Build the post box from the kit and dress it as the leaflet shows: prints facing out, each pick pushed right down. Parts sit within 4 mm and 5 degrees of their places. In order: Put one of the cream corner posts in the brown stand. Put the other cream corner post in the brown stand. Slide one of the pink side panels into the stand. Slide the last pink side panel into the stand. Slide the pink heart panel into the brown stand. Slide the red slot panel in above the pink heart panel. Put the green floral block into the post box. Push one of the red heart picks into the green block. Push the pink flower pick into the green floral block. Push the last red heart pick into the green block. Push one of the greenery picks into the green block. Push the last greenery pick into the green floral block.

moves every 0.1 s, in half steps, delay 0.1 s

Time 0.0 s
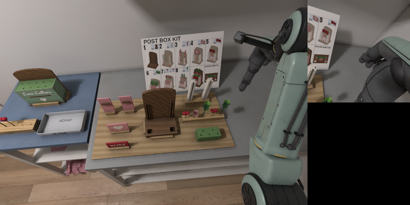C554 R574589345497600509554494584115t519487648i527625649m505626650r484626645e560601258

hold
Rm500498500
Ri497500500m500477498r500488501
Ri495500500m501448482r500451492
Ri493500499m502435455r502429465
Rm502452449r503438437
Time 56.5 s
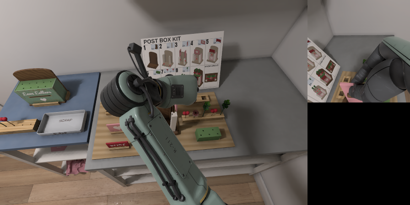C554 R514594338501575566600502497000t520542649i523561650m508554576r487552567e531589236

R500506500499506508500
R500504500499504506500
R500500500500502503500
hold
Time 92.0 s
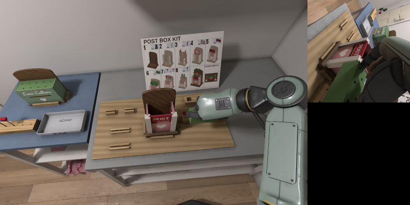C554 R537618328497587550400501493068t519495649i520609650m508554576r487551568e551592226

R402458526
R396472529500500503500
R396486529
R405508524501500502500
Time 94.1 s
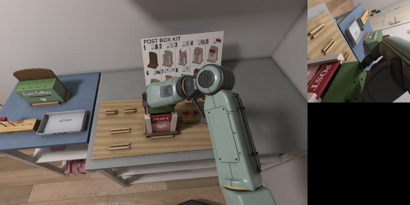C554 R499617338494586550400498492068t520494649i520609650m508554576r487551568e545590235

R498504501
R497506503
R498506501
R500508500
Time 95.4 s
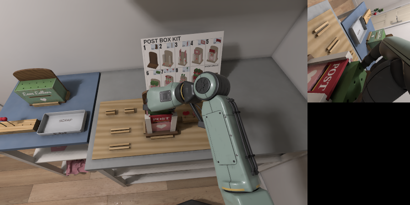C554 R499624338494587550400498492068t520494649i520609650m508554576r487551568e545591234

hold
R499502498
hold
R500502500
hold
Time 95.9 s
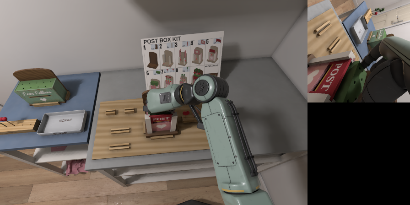C554 R499626338494586550400498492068t519494649i520609650m508554576r487551568e545591233

R500500500t500505501i500494500
Rt501500500i500499500
R500498500t500499500i500501500
hold
R500498500t500499500i500501500
Ri500501500
Rt500497499i500505500m500500501r500500501
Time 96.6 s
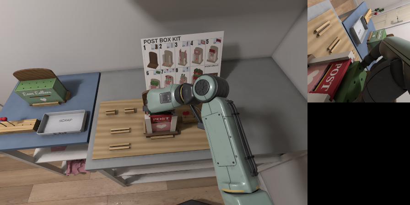C554 R499625338494586550400498492072t519492649i520611650m508554576r487551568e545591233

Rt500496499i500510500m500499506r500498506
Ri500511499m500500507r500499506
Ri500508498m500500507r500499506
Rt501499500i500504499m500500507r500499506
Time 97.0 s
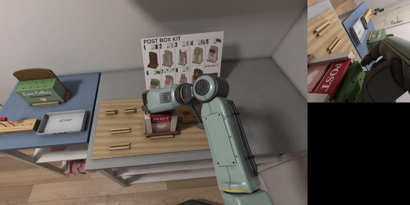C554 R499625338494586550400498492080t519488648i520621649m508553581r487550572e545591233

Rm500499506r500499505
Rm500499505r500499504
hold
R500490500
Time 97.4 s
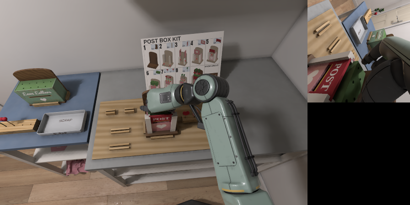C554 R499625338494586550400498492083t520487648i520625648m508553588r487549578e545591233

R500472500r500500501
R501450502498506501500t500507501i500497501
R503430503495518504500t500511501i500494502
R507424505494528505500t500513501i500491502
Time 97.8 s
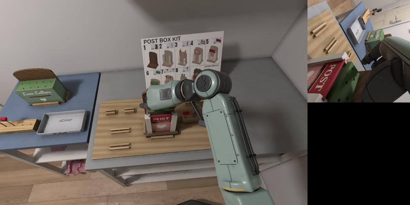C554 R499619338495587550400497494081t520489648i520625649m508553589r487549580e545591234

R514426504494534505500t500512500i500489501
R524436506494536508500t500511500i500490500
R533446509495536509500t500511500i500491499
R540460511495536509500t500511500i500491500
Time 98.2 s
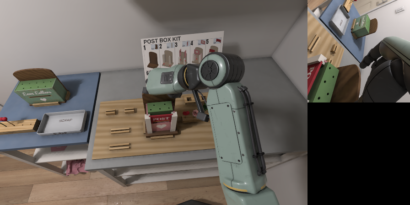C554 R502604339502589546402493519058t520505649i520611651m508553589r487549580e545590235

R546478511496536508500t500511500i500490500
R550496513496536508500t500510500i500490500
R549510512496536508500t500509500i500490500
R545524510499536508500t500508500i500490500
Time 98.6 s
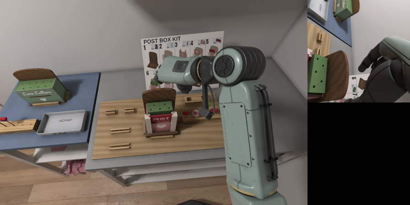C554 R512598342507591541412487545039t520518649i520600650m508553589r487549580e546591234

R540534511499538508500t500509500i500489500
R533540509499536508500t499509500i500489500
R528544505502536509500t499500500i500496500
R525548505504536507500t500503499i500494499m500500499r500500499
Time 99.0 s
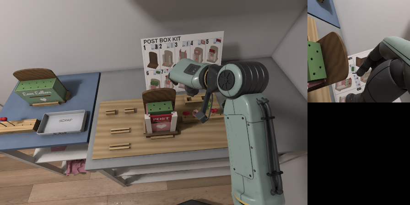C554 R522605344512592537429482568023t520528649i520587650m508553589r487549580e547592228

R519552505504536507500t500500499i500497500m499500500r500499500
R517552504505536509500t500504500i500495500r500499500
R515556503505536509500t500503500r500500501
R513558503505536509500t500499501i500498500
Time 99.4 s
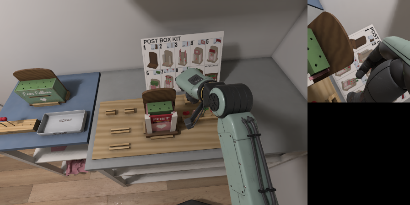C554 R527616345515593535452476584018t519530648i520582650m508553589r487548580e547593220

R510560502506536508500t501504499i501493498m500500499r500501499
R506564501506536508500t500501500i500499500m500500501r500500499
R503568500505534506500
R501564502507530505500m500500501
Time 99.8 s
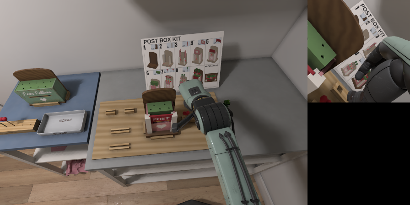C554 R529629345518593533479471593013t520533648i521577649m508552589r487549579e548593215

R500554500505522503500r500500501
R499538498504514502500
R500516500
hold
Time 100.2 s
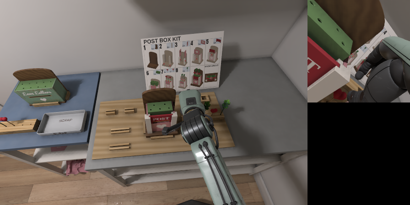C554 R530640346520592533497467594015t519532649i520580650m508552590r487548580e548593215

hold
hold
R500516500
R500530500
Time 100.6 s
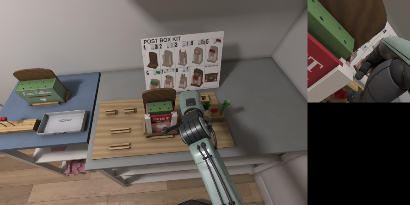C554 R530641346521592533497467594015t519532649i520580650m508552590r487548580e548593215

R500538500
R500540500500502500500
R500536497
R499528498
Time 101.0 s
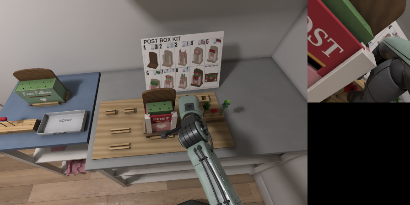C554 R530650346521592533498467594015t519532649i520580650m508552590r487548580e547593216

hold
R500504500
hold
Rt500503500i500496500
Rt500505500i501494500
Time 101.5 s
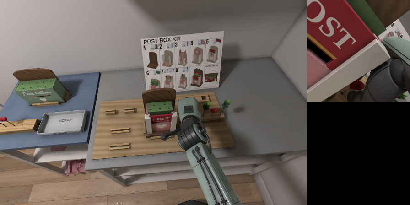C554 R530652345521592533498467594015t519532649i520580650m508552590r487548580e547593217

hold
Rt500504500i501494500
Rt500504500i501494500
Rt500504500i500494500
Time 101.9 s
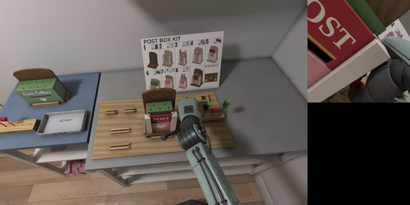C554 R530652345521592533498467594006t520537649i521573650m508552590r487548580e547593217

Rt500504500i501494500
Rt499500500i500498500
Rt500503499i501495498m500500499r500500499
Rt501507498i501492497m500500496r500500496
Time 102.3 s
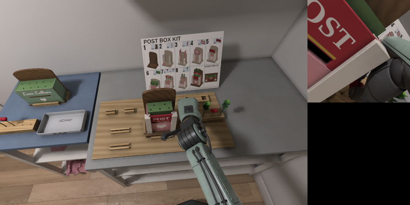C554 R530652345521592533498467594002t519539649i522569651m508552590r487548580e547593217

Rt501509497i501491496
Rt501509498i501490497m500500496r500500496
Rt501509498m500500496r500500497
Rr500500497
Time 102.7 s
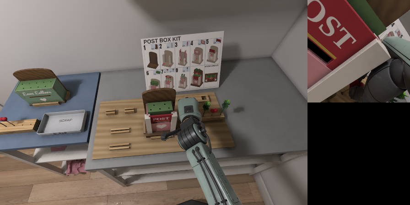C554 R530652346521592533498467594000t520541648i522568650m508552585r487548576e547593217

Rm500500496r500500497
R501490502m500500496r500501497
R500474503
R500456503m500500496r500501497
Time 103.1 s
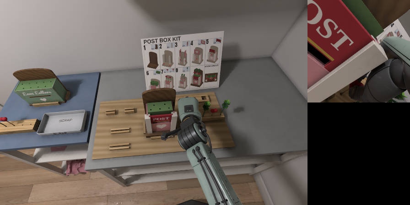C554 R530651346521592533498467594000t520541649i522568650m508553580r487549572e547593217

R498446501
R496432498t501510497i502490497m500501497r500501497
R489420496
R481410493r500501498
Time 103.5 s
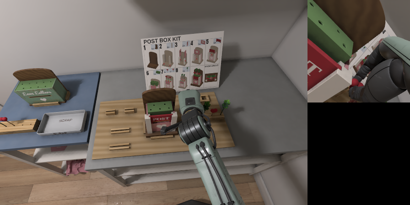C554 R529637346521592533498467594001t519540649i522567650m508553577r487550569e548593216

R471406487r500501499
R463406484
R458410483
R453416481
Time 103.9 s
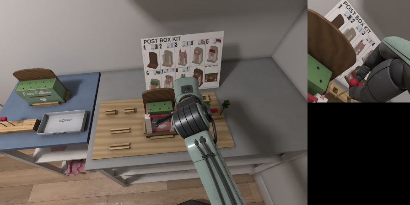C554 R523617342521592533498466594001t520541649i522567651m508554576r487551567e547593216

R449422480
R448440478
R452468480
R466496487
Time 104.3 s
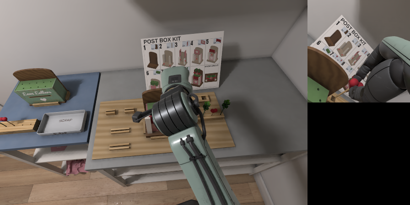C554 R512602338521592533498466594001t520541649i522567651m508554576r487551567e544592221

R485520494
R496526498
hold
R500502500
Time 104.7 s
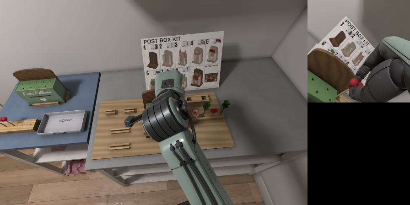C554 R509606336521592533498467594001t520541649i522567651m508554576r487551567e544592220

hold
hold
R496506493
R495512488
R496512493
